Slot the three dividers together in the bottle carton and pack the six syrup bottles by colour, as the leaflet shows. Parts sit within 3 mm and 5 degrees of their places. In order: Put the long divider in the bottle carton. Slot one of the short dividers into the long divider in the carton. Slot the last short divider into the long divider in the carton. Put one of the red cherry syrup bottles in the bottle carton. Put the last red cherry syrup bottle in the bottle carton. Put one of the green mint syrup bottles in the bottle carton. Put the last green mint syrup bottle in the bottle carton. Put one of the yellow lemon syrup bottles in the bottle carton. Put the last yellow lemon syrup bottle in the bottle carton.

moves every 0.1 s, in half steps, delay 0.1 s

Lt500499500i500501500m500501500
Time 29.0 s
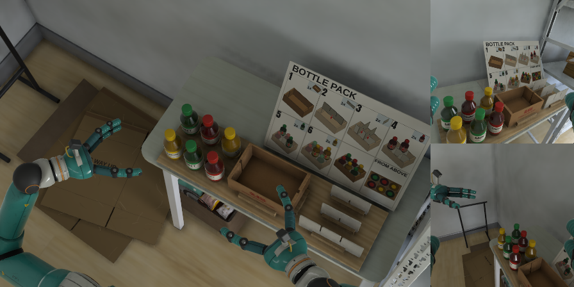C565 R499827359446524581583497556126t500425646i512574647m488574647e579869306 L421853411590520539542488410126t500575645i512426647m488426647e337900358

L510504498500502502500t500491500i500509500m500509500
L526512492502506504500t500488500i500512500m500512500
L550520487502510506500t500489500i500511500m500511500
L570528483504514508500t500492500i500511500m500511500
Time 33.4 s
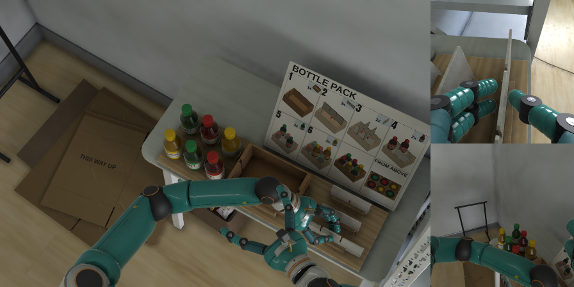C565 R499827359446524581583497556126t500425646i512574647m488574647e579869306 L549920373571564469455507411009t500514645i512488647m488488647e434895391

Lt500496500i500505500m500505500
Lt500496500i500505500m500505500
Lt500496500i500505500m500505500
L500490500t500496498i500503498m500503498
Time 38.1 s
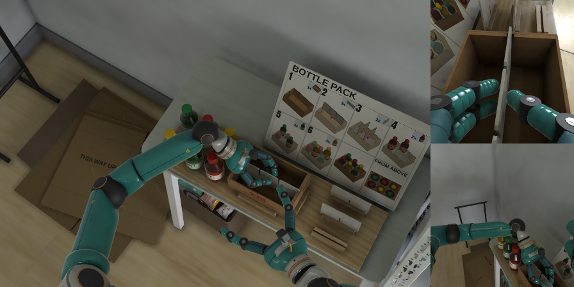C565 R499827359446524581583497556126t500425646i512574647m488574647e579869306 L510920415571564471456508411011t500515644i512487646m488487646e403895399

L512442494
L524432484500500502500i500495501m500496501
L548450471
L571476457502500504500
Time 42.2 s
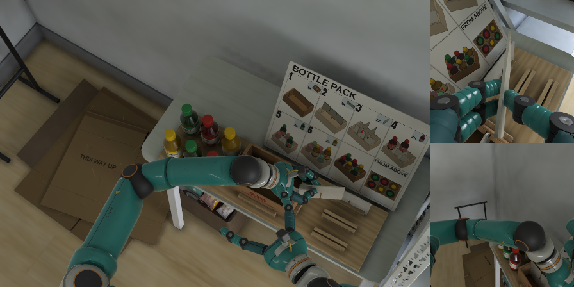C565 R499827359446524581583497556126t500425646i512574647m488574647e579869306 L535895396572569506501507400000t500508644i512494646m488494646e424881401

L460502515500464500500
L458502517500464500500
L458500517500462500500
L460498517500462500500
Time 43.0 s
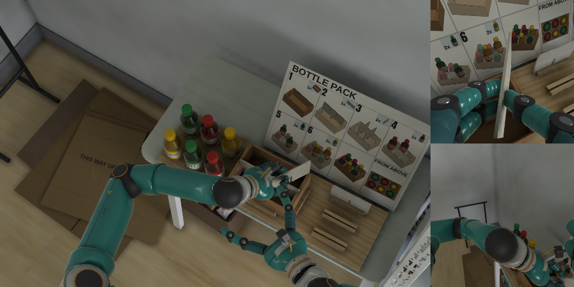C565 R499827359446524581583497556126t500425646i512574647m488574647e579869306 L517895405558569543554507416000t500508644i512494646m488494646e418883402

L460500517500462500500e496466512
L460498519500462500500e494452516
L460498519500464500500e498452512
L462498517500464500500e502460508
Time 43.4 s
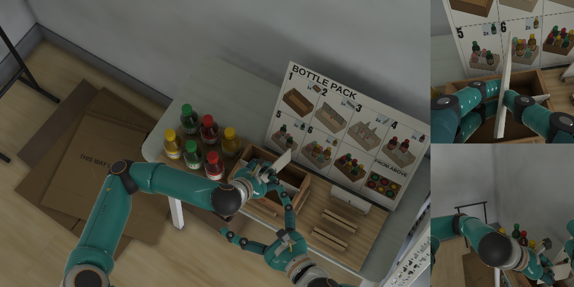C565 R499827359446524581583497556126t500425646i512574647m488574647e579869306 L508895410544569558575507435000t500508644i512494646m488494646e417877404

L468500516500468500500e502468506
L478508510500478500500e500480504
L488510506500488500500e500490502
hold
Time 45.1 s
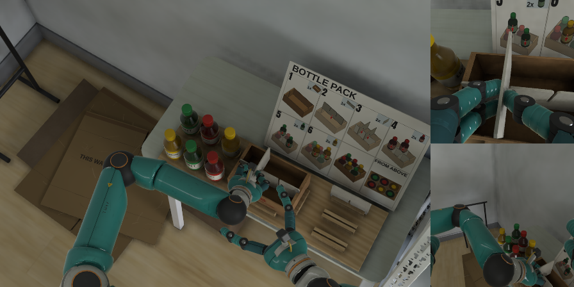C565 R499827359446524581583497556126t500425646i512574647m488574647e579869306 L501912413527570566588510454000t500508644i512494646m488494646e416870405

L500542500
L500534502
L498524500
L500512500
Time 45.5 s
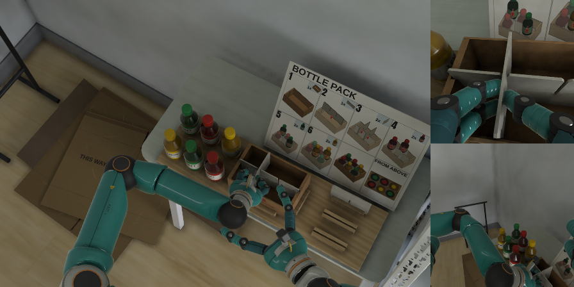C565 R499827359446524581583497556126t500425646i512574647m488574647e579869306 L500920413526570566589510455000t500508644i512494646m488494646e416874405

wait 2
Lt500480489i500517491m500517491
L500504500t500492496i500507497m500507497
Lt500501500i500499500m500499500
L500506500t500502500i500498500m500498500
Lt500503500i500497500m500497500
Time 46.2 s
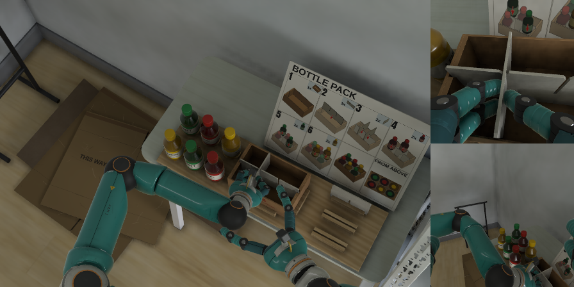C565 R499827359446524581583497556126t500425646i512574647m488574647e579869306 L501921413527570566589509454000t500509645i512493647m488492647e416875404

L500498500t500504500i500496500m500496500
L500478500t500512500i500488500m500488500
L502458500t500516501i500484500m500484500
L508438498500508500500t500512501i500486500
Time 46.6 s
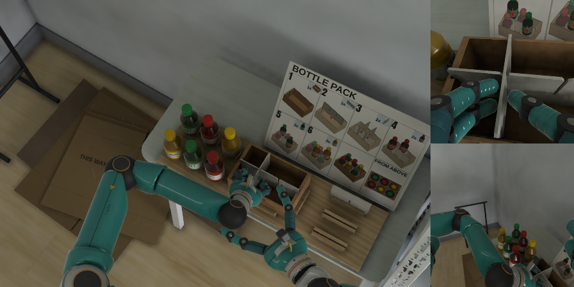C565 R499827359446524581583497556126t500425646i512574647m488574647e579869306 L501918413527570566588509454015t500517645i512485647m488485647e416875404

L518430496500516500500
L530450494500524500500t500502500
L538482492498532500500t500501500
L542498493498536500500t500501500m500499500
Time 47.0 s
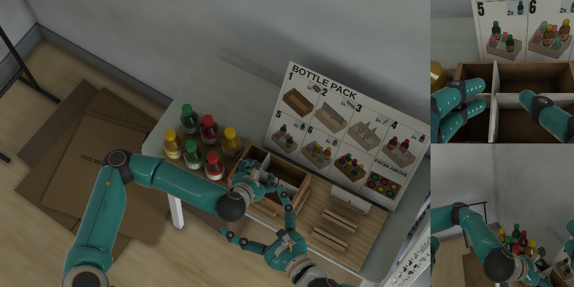C565 R499827359446524581583497556126t500425646i512574647m488574647e579869306 L506907412536570562581509442035t500526646i512474647m488475647e416868406

L542500495500536500500
L542500493500536500500
L544500493498536500500
L544500495498536500500
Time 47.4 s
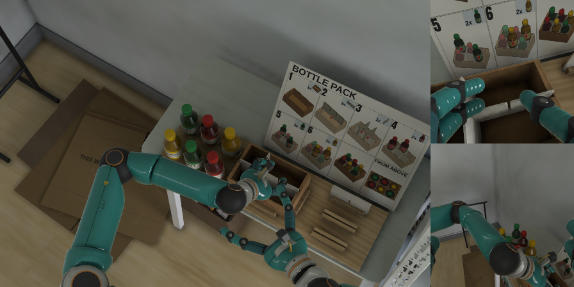C565 R499827359446524581583497556126t500425646i512574647m488574647e579869306 L515907410551570550563509423036t500527646i512474647m488474647e414867406

L544500493500536500500
L544500493500536498500
L544502493498536498500
L542500495498536500500
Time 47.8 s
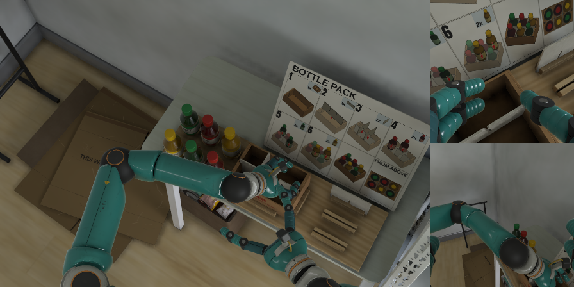C565 R499827359446524581583497556126t500425646i512574647m488574647e579869306 L525907408563570534540508409036t500527646i512474647m488474647e415866406

L542500495500536500500
L544500493500536500500
L544500493498536500500
L544500493498536500500
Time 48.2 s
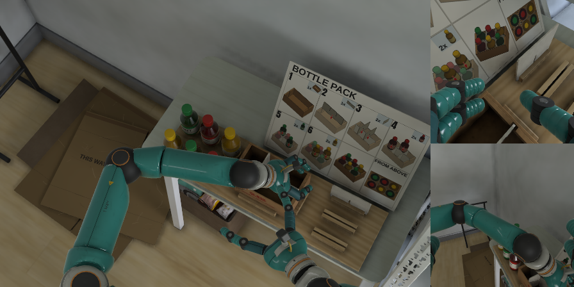C565 R499827359446524581583497556126t500425646i512574647m488574647e579869306 L535907406569570516514508401036t500527646i512474647m488474647e419865405

L544500495500536500500
L544500495500536500500
L544498493500538500500
L544498493500538498500
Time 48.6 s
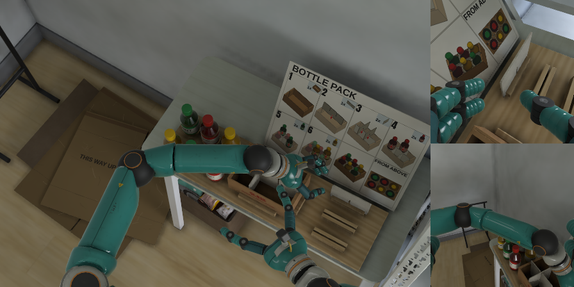C565 R499827359446524581583497556126t500425646i512574647m488574647e579869306 L545907404571570496488507401036t500527646i512474647m488474647e426865403

L546500493500536498500
L544500493500534500500
L540498493500532500500
L530498494500524500500
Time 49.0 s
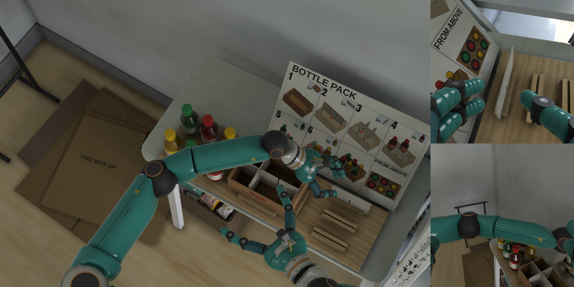C565 R499827360446524581583497556126t500425646i512574647m488574647e579869306 L554907402568569477462507408036t500527646i512474647m488474647e440868397

L520500496502516498500
L510500498502508498500
hold
L500500502
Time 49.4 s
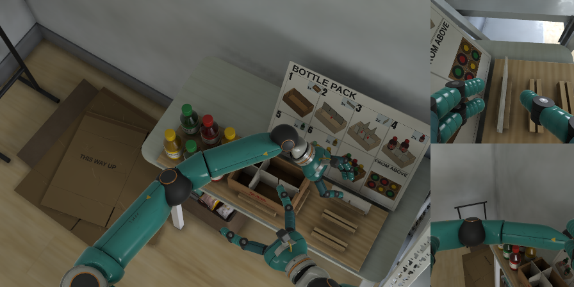C565 R499827359446524581583497556126t500425646i512574647m488574647e579869306 L558907401566569470453507412036t500527646i512474647m488474647e449867392

hold
L500504500t500496500i500504500m500504500
L504518502t500495500i500505500m500505500
L508536502t500495500i500505500m500505500
L508552502t500495500i500505500m500505500
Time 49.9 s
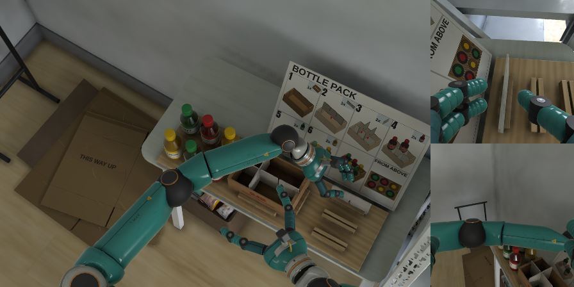C565 R499827359446524581583497556126t500425646i512574647m488574647e579869306 L558910402566569471453507412029t500523646i512477647m488477647e450868391

L506558502t500495500i500505500m500505500
L502548500t500495500i500505500m500505500
L500530500t500495500i500505500m500505500
L500514502t500495500i500505500m500505500
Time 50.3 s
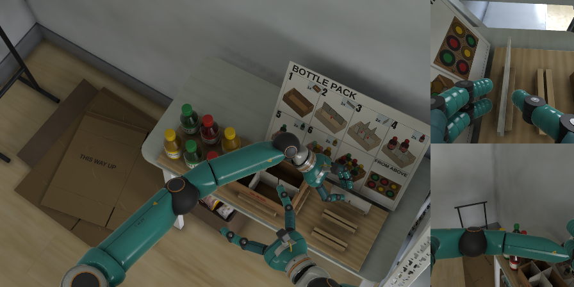C565 R499827359446524581583497556126t500425646i512574647m488574647e579869306 L559920401566569470453507412018t500518646i512483647m488483647e453873387

Lt500495500i500505500m500505500
L500500500500500502500t500495500i500505500m500505500
Lt500495500i500505500m500505500
Lt500495500i500505500m500505500
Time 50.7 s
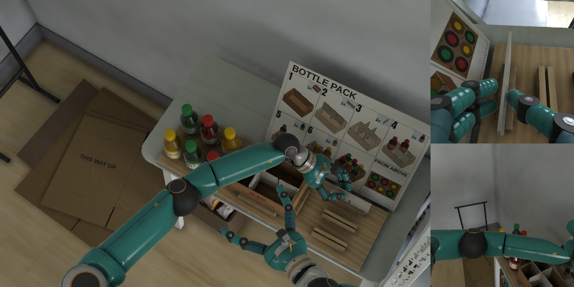C565 R499827359446524581583497556126t500425646i512574647m488574647e579869306 L559921402566569471453507412006t500512646i512488647m488489647e454873387

Lt500495500i500506500m500505500
Lt500499500i500506500m500505500
L500490500t500490495i500508496m500508496
L500470500t500480488i500515492m500515492
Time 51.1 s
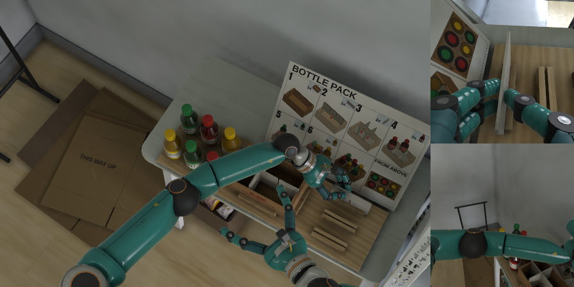C565 R499827359446524581583497556126t500425646i512574647m488574647e579869306 L559921402566569470453507412000t500510646i512492648m488492647e454873387

L500442500500498500500t500472482i500520488m500520488
L498416498m500519489
L490408500500490500500t500474484i500520489m500520489
L478412500500478498500
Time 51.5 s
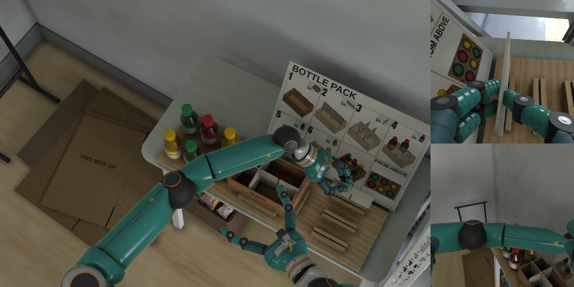C565 R499827359446524581583497556126t500425646i512574647m488574647e579869306 L559907402566569472455507411000t500507645i512493646m488493646e452868390

L468438500500470498500
L462468500500466500500e431464541
L462490500498464500500e438468531
L460498499498462498500e444474525
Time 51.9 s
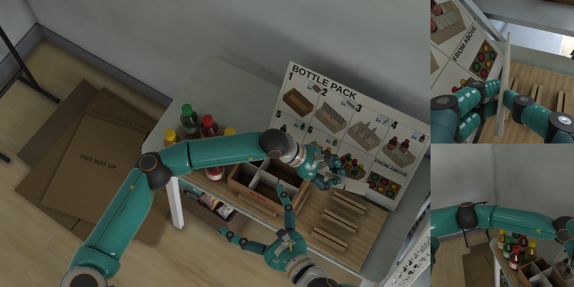C565 R499827359446524581583497556126t500425646i512574647m488574647e579869306 L552896402571570488476508403000t500507645i512493646m488493646e438860399

L460500499498462498500
L460504501498462500500
L464498502498462500500
L464498500500462500500
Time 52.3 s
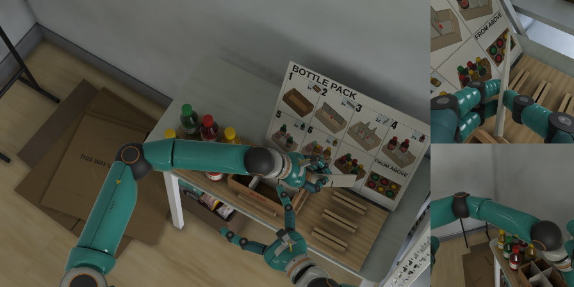C565 R499827359446524581583497556126t500425646i512574647m488574647e579869306 L544896403572569508504507400000t500507645i512493646m488493646e427854404

L462500500500464500500
L462502502500464500500
L462502500500462500500
L464500500500462498500
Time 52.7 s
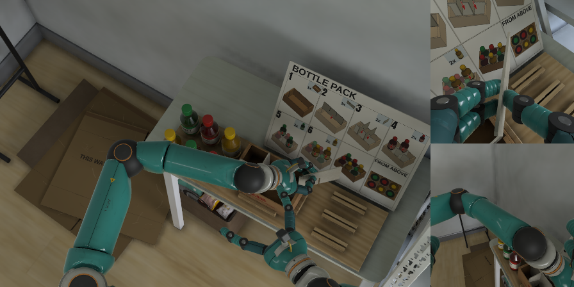C565 R499827359446524581583497556126t500425646i512574647m488574647e579869306 L535896403567569527531508405000t500507645i512493646m488493646e423852405

L464498500500462498500
L464500500498462500500
L464500500500462500500
L464500500500462500500
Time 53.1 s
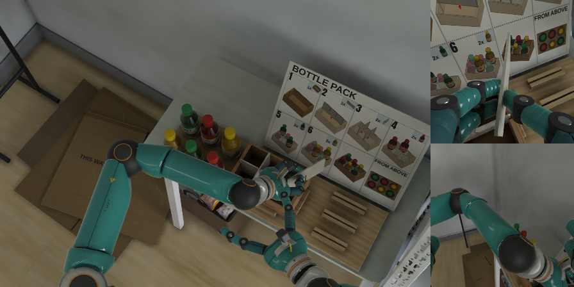C565 R499827359446524581583497556126t500425646i512574647m488574647e579869306 L527896404557569544556507418000t500507645i512493646m488493646e423852405

L464500500500462500500
L464500500500462500500
L464500502500464500500
L466498502500466500500
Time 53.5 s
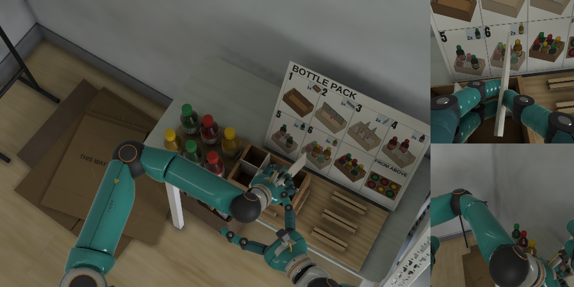C565 R499827359446524581583497556126t500425646i512574647m488574647e579869306 L519896404542569559577507436000t500507645i512493646m488493646e426851404

L472502500500472500500
L482510500500480502500
L490512502500488502500
hold
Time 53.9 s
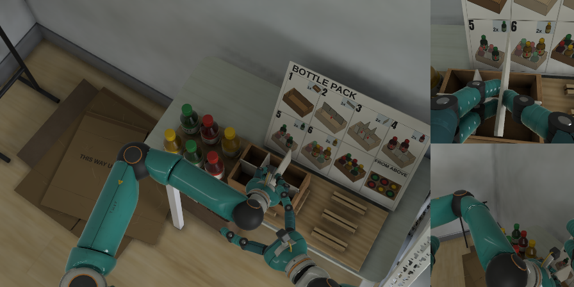C565 R499827359446524581583497556126t500425646i512574647m488574647e579869306 L513897405530569565587507451000t500507645i512493646m488493646e429852403

hold
hold
L502508498500498504500
L502518498498498506500
L502528498
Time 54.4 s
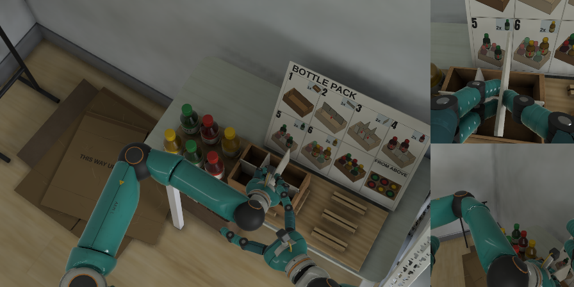C565 R499827359446524581583497556126t500425646i512574647m488574647e579869306 L513898405529570566588508453000t500507645i512493646m488493646e430852403

L500538500
L500542500
L500540500
L500540502
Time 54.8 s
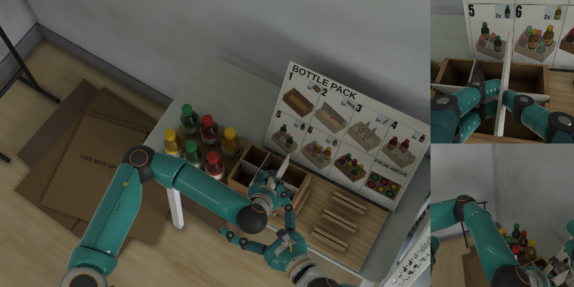C565 R499827359446524581583497556126t500425646i512574647m488574647e579869306 L513905404527571565588509453000t500507645i512493646m488493646e431856402

L500542502
L500544500
L500546500
L500540502
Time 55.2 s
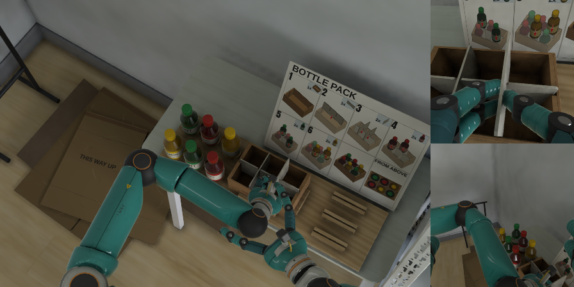C565 R499827359446524581583497556126t500425646i512574647m488574647e579869306 L513914404527571565588509453000t500507645i512493646m488493646e431862402

L500528500
L500516500
L500506500
hold
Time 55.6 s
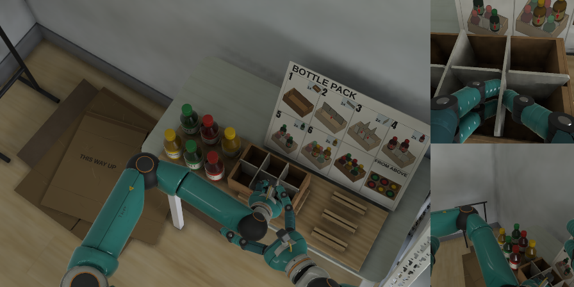C565 R499827359446524581583497556126t500425646i512574647m488574647e579869306 L513921404527571565588509453000t500507645i512493646m488493646e431865402

hold
Lt500478487i500518490m500517491
L500504500t500490496i500508497m500507497
Lt500501500i500499500m500499500
L500506500500500502500t500502500i500498500m500498500
Lt500503500i500497500m500498500
L500498502t500504500i500497500m500497500
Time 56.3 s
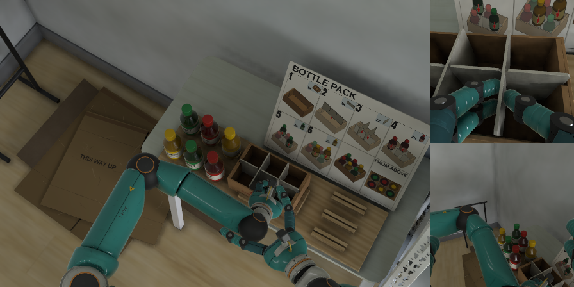C565 R499827359446524581583497556126t500425646i512574647m488574647e579869306 L513921404527571565588510453001t500509645i512491647m488491646e432866401

L500478500t500511500i500490500m500490500
L498458500t500518500i500482500m500482500e498470504
L496438502t500524500i500476500m500476500e494456506
L492422508500500498500t500520500i500480500m500479500
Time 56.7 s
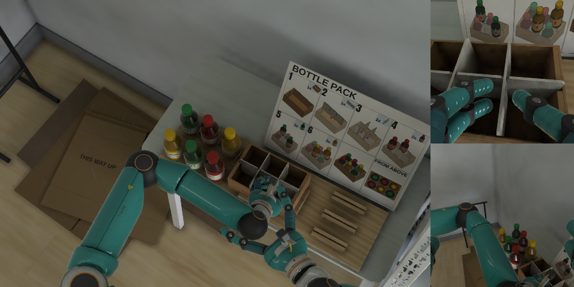C565 R499827359446524581583497556126t500425646i512574647m488574647e579869306 L513916405527571565588510453027t500523645i512479647m488479646e432863402

L478418524502498496500i500487500
L461428539502498496500
L445452555504500496500
L435476565504500494500
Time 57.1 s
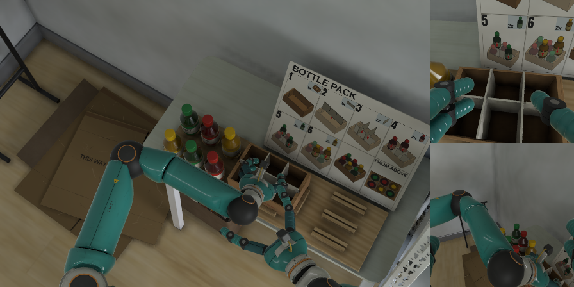C565 R499827359446524581583497556126t500425646i512574647m488574647e579869306 L507899411528569566588508454059t500539645i512463647m488463646e424853404

L431492571504498492500
L431496573506498492500
L431500571506498494500
L431500571506498494500
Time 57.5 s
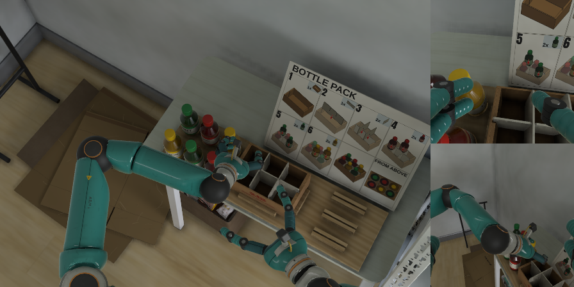C565 R499827359446524581583497556126t500425646i512574647m488574647e579869306 L492897427531565569589505455060t500539645i512462647m488462646e404852407

L431502571506498492500
L431502571504500492500e416492485
L435500567504500494500
L439498563506498494500
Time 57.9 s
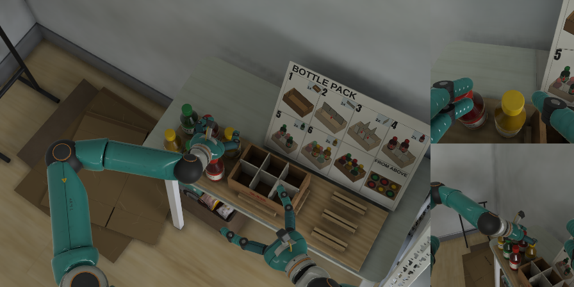C565 R499827359446524581583497556126t500425646i512574647m488574647e579869306 L478897443534560572590502456060t500539645i512462647m488462646e385851406

L453504547504498494500
L470498532
L486498516
hold
